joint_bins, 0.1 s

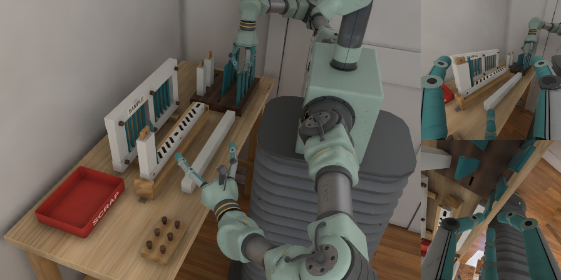R joints 107 83 -94 122 -113 114 9, 347 -386 167, 1 16 -99, -100 10 0, 27, tips 0 -22 147, 19 11 147, -18 10 147. L joints 58 99 -101 138 -126 -41 -36, 320 234 197, 56 -83 6, -74 -46 50, 142, tips 0 82 147, 71 -41 147, -71 -41 147. Torso joints 343. Base. Camera 124 945 847, 20 -76 -61, -96 -27 2

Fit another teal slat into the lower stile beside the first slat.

128 128 128 128 128 128 128 48 128 128 128 128 128 128 128 128 128 128 128 128 128 128 128 128 255 128 128 128 128 128 128 128 128 128 128 128 128 128
